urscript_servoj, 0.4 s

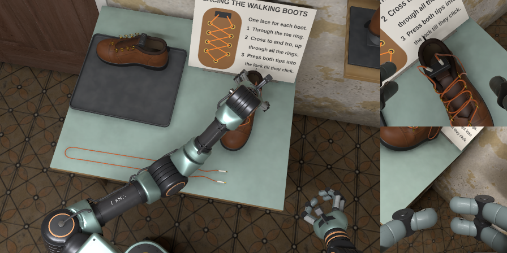R joints 44 29 111 62 -98 40, 602 -233 1018, 61 52 -59, 79 -34 51, 12, tips 0 -15 129, 12 14 131, -12 14 131. L joints 72 -18 59 -22 -95 82, 764 109 1008, 60 13 -79, -15 -95 -27, 100, tips 0 59 146, 12 -58 147, -12 -58 147. Torso joints 526. Base. Camera 188 -87 2144, 29 22 -93, 64 -77 1
servoj([0.7650, 0.5144, 1.9324, 1.0808, -1.7129, 0.7068]) # right
rq_move(232) # right
set_thumb([0.000, -0.015, 0.129]) # right
set_index([0.012, 0.014, 0.131]) # right
set_middle([-0.012, 0.014, 0.131]) # right
servoj([1.2528, -0.3157, 1.0290, -0.3879, -1.6664, 1.4346]) # left
rq_move(53) # left
set_thumb([0.000, 0.059, 0.146]) # left
set_index([0.012, -0.058, 0.147]) # left
set_middle([-0.012, -0.058, 0.147]) # left
set_torso([0.526])
set_base([0.000, 0.000, 0.0000])

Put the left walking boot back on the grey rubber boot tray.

servoj([0.7654, 0.5145, 1.9307, 1.0824, -1.7123, 0.7060]) # right
servoj([1.2668, -0.3162, 0.9966, -0.4530, -1.6819, 1.9762]) # left
rq_move(52) # left
set_base([0.000, 0.000, -0.0005])
